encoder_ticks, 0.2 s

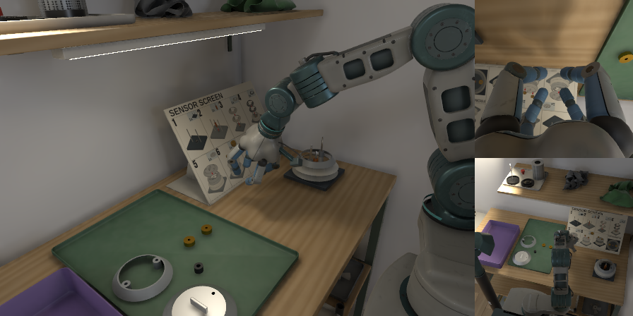R joints 78 -94 13 110 16 31 -40, 556 -113 116, 46 -11 -88, 65 72 25, 38, tips 0 -29 158, 28 0 158, 0 29 158, -29 0 158. Torso joints 593. Base. Camera 119 498 532, 55 -71 -45, -80 -60 -3
2939,974,2196,3303,2226,2399,1597,38,0,-29,158,28,0,158,0,29,158,-29,0,158,593,0,0,2048

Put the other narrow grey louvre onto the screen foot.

2955,861,2210,3331,2255,2296,1690,38,0,-29,158,29,0,158,0,29,158,-29,0,158,592,0,0,2048
